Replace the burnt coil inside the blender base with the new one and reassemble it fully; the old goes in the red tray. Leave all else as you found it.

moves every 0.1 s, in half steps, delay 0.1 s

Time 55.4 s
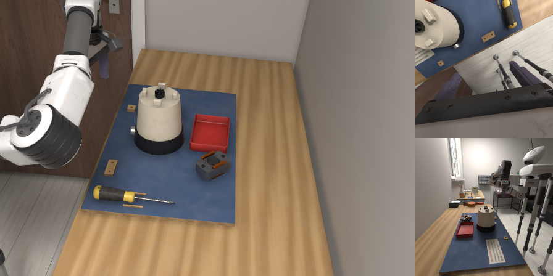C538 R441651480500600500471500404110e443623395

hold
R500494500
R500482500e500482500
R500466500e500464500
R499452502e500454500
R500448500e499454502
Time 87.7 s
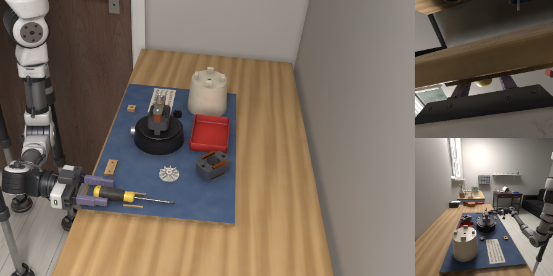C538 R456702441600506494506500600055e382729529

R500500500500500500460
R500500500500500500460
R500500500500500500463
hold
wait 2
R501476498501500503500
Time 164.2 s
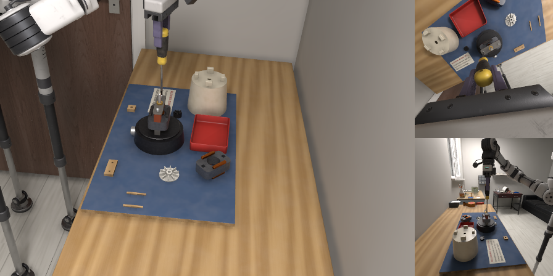C538 R481632513500600500468500405032e414605461

R500480496
R502480471500500488500
R499482443497500476500
R496490420498500467500e416526466
R494500408497500464500e389520469
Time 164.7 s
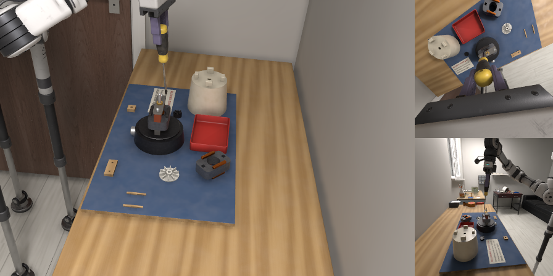C538 R481627502515599499468504405032e404607457

R493508405498500462500e386534472
R489514407499506461500
R487522411512536461500
R487530411531568460500
R487534415544582460500
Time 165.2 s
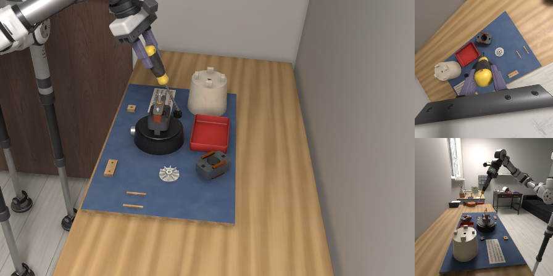C538 R479632478549587498450526418032e375623451

R483536418550580459500
R481542421557576458500
R481548426562572457500
R480554432566566459500
R477558437570562459500
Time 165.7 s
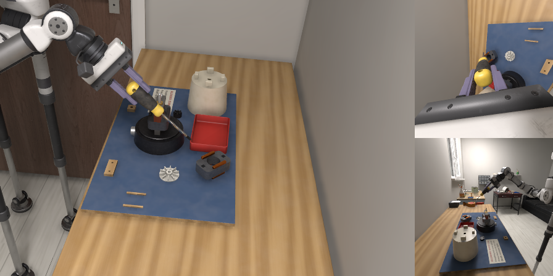C538 R474644457576564496436576492032e353654456

R476564444576556457500
R477568451579550456500
R475570459583544457500
R474574465585538457500
R473576474588532457500
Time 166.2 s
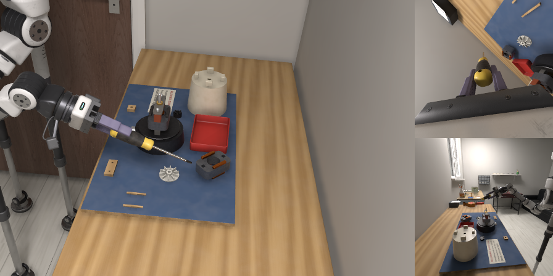C538 R467662444594533495480567572032e346695479

R474580481589526458500e541632634
R474584490593518460500
R473590495587512466500
R471594498554506480500e572568615
R471596503520502493500e572548594
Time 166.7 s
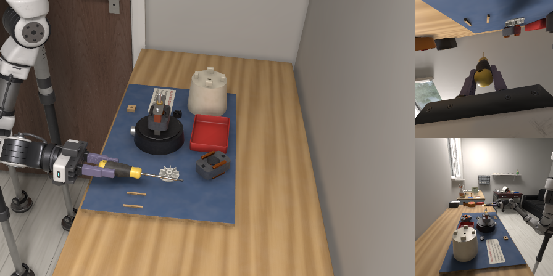C538 R459685440600506493507501600032e360723514

R478582506e555530566
R486562504e539516542
R492546502e529508525
R497536501499498502523e524506518
R500522500e514504508
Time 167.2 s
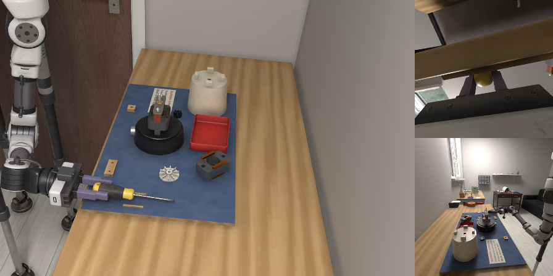C538 R456701441600505494506499600032e372728526

Re505502503
hold
hold
hold
hold
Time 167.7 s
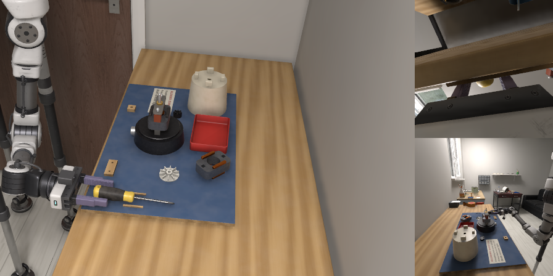C538 R456702441600506494506500600055e372728526

hold
R500476500
R500452500
R502448501501500507500
R504454500500500516467
R513452500500500525500
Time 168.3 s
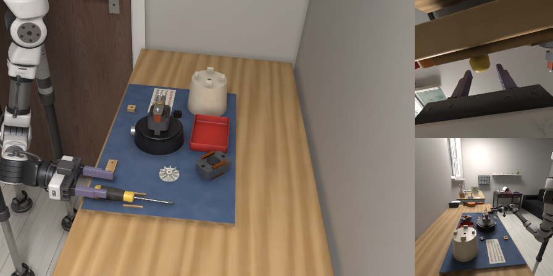C538 R457692441599512494506500600055e363725518

R520446504502500530500
R525444509502500533500
R527444513503502536500
R532446517503502536500
R533448523501500535500
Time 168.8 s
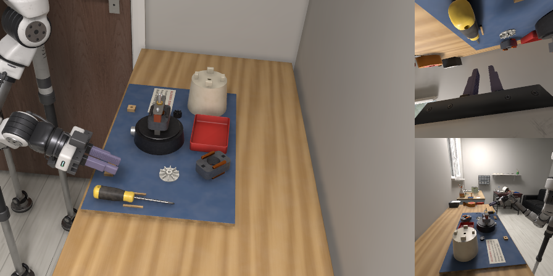C538 R464678444590542495506500600022e349705488

R532452529501500535500
R531456535499498536500
R530460541480482537500
R530462546461464538500
R528468552456452540500
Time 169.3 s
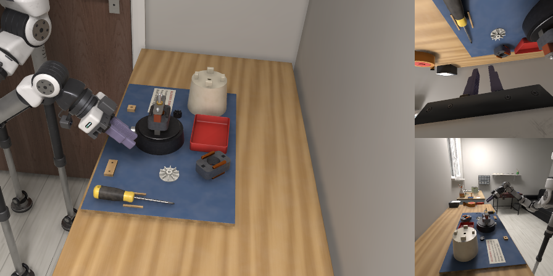C538 R472666455572570496491515598022e356676462

R527472556457448538500
R525478559461444538500
R521482562465440538500
R519488565468438537500
R517494569473436537500
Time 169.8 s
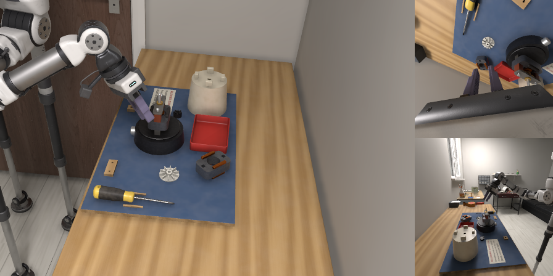C538 R478660471545589498436534569022e374648450

R514502569477436538500
R512508570482434538500e582426499
R507514570486432538500e579424506
R505520566491436536500e568420512
R502528556497460530500e560444515
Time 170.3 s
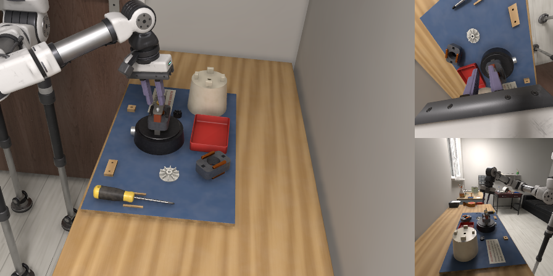C538 R481664491509600499401509508022e396628450

R498530542500486525500e551476512
R498520524501498514500e530492507
R501506507502500505500e508496502
Re498500499
hold
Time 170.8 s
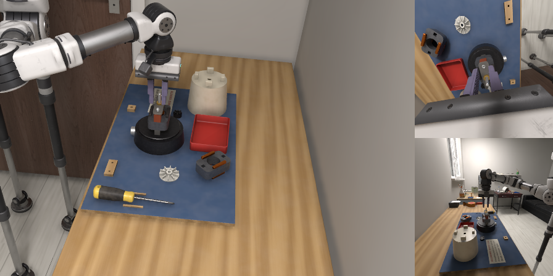C538 R481667495500600500400500505022e403624452

R500504500
R500512500
R501522498
R501530498500502500500
R500530500
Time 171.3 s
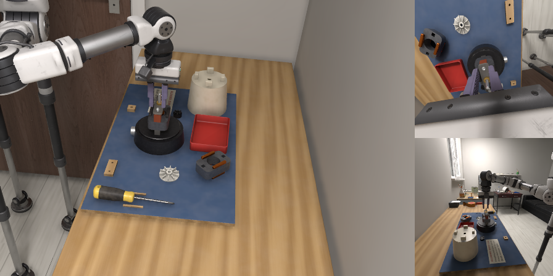C538 R481672495500600500400500506022e402626452

R500520500
hold
hold
R500500500500500500478
hold
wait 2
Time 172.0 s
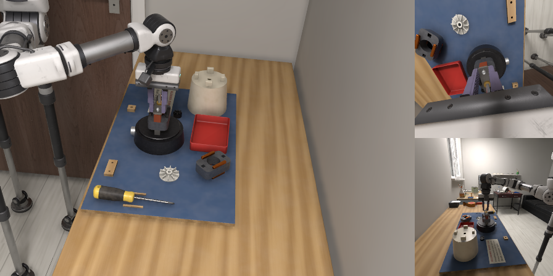C538 R481674495500600500400500506014e402627451

hold
hold
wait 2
R500482500
R498466499
R491458495
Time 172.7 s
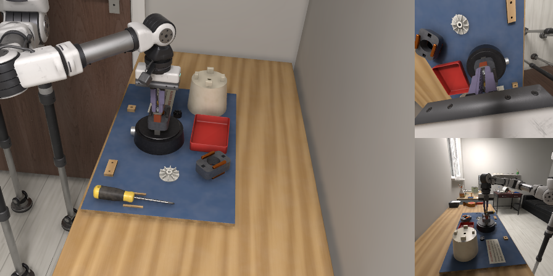C538 R481672495500600500400500506008e402626452

R482464488e477470501
R466488475e451466498
R452518462e433490493
R443546455e422522489
R438562455
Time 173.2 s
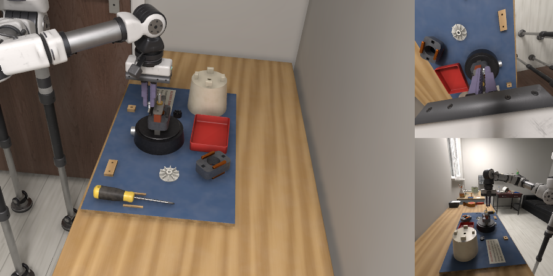C538 R471671487500600500400500506008e389623450

R438570455
R442574457
R445576459
R449576463
R459568471
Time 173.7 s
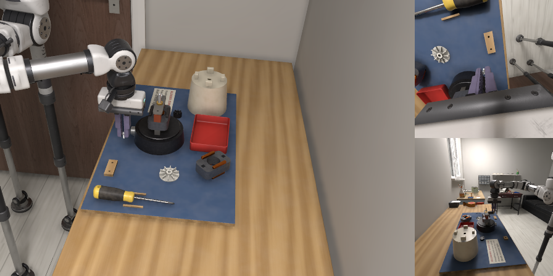C538 R457689477500600500400500506008e369634450

R470554479
R485530490
hold
R500500500
hold
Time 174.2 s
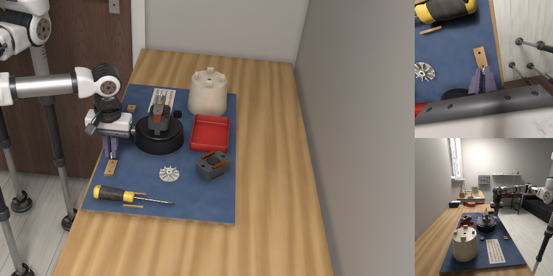C538 R452698473500600500400500506008e364638451

R500500500
R503508499
R503516499
R503520499
R500518500
R500518500
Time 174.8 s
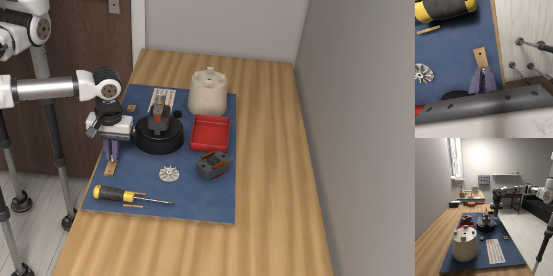C538 R452702473500600500400500506008e365640451

R500516500
R500510500
hold
hold
R500502500500500500514
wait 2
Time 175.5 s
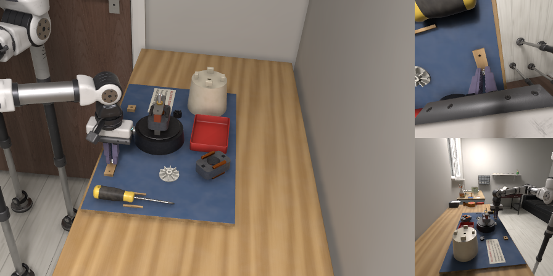C538 R452704473500600500400500506008e365641451

hold
hold
hold
R500486500
R502460501
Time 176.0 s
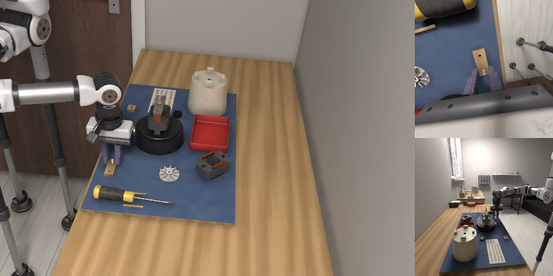C538 R452703473500600500400500506022e365640451

R507434508
R516416520
R525412534e537462495
R533414543
R538422551
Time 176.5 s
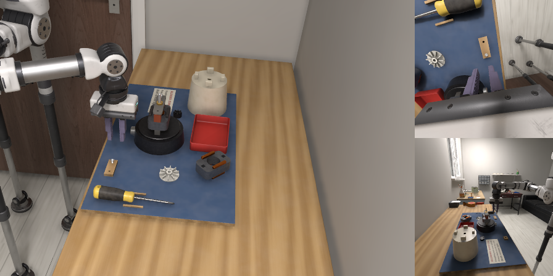C538 R457682480500600500400500506022e372630450

R544428556
R548434563
R550438566
R553446570
R555456574
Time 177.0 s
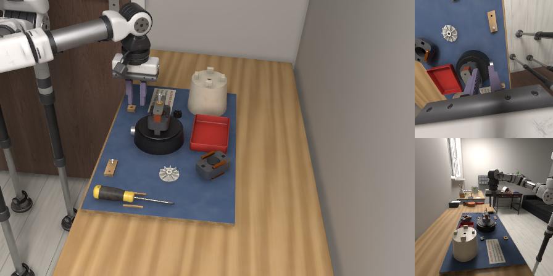C538 R470665497500600500400500506022e392618452

R555472574
R551492569
R541516554
R526538532
R512538516
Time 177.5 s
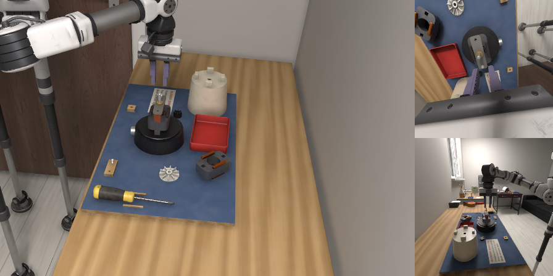C538 R481665512499600500400499506022e411615456

R503520506
hold
hold
hold
R500510500
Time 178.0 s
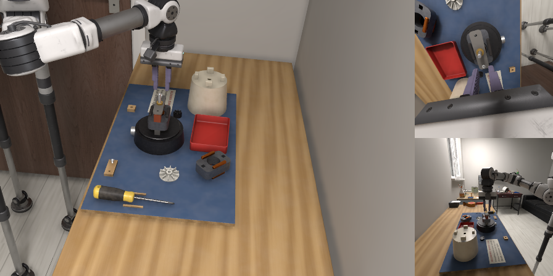C538 R482668513500600500400500506022e412616456

R498522499
R498530499
R501530498
R500520500
hold
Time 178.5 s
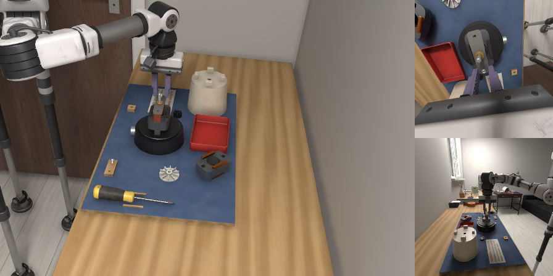C538 R481674513500600500400500506022e412619456

hold
R500500500500500500478
hold
hold
hold
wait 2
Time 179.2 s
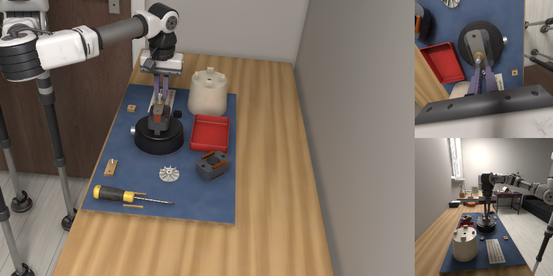C538 R481674513500600500400500506008e412619456

hold
hold
R500482500
R498462499
R494442490
R488432480
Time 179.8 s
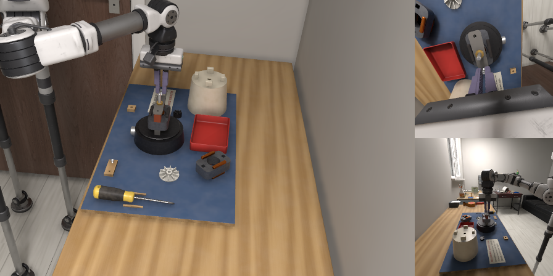C538 R481665512500600500400500506008e410616456

R476446460
R463472443
R455502428
R450524420
R448540419
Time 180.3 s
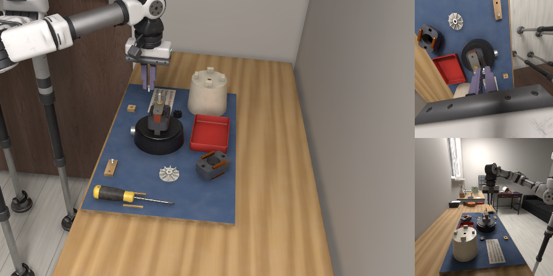C538 R471662497500600500400500506008e394617452

R449548422
R453556427
R454560429
R458566431
R460570435
